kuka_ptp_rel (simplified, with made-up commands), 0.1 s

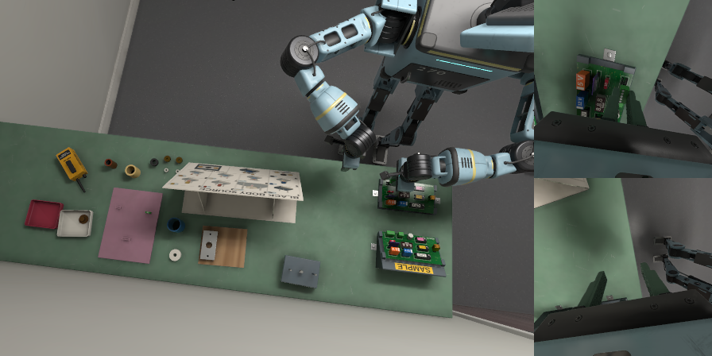R joints 125 52 -115 113 -85 75 141, 447 -262 120, 0 0 -100, -99 -12 0, 60. L joints 100 2 -91 79 -98 87 -6, 468 -58 72, -1 0 -100, -99 -12 1, 13. Torso joints 464. Base. Camera 846 -455 1302, -22 -5 -97, -24 97 0

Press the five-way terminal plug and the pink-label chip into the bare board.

R: PTP_REL {A1 0.00, A2 0.49, A3 -0.03, A4 0.03, A5 -0.09, A6 0.07, A7 -0.42}
L: PTP_REL {A1 -0.44, A2 -0.14, A3 -0.32, A4 -0.34, A5 -0.36, A6 -0.42, A7 -0.12}
L: GRIP(0.0)
